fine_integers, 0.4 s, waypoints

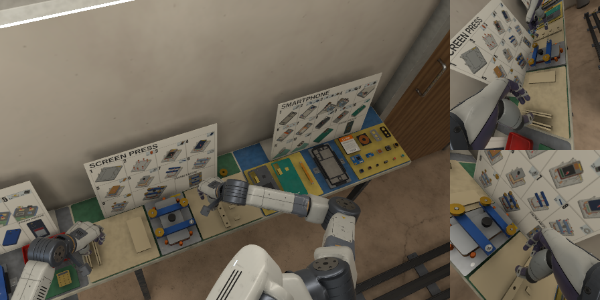R 503 -122 76, -8 2 -100, 96 29 -7, 23, tips 15 20 124, 15 73 125, 6 43 74, -10 41 66, -22 39 59. L 479 265 119, 0 0 -100, -57 82 0, 26, tips 15 -26 124, 24 -68 125, 7 -67 125, -10 -41 66, -21 -39 59. Base. Camera -12 158 1404, 44 -27 -86, -40 -91 8
50294,-12183,7588,-18311,-24561,492,2338,1466,2003,12433,1501,7344,12549,626,4339,7431,-1010,4060,6566,-2162,3950,5938,47869,26523,11868,9455,-29927,5,2626,1461,-2623,12443,2376,-6759,12533,673,-6741,12476,-1027,-4065,6564,-2122,-3941,5934,0,0,0

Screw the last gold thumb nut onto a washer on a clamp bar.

55253,-22762,5161,-21676,-21859,-918,2332,1440,2013,12470,1479,7362,12549,620,4346,7423,-1010,4060,6575,-2140,3952,5946,47851,26541,11845,9453,-29928,-13,2697,1468,-2631,12444,2374,-6764,12531,682,-6714,12476,-1032,-4065,6537,-2088,-3946,5942,-2,-6,-2
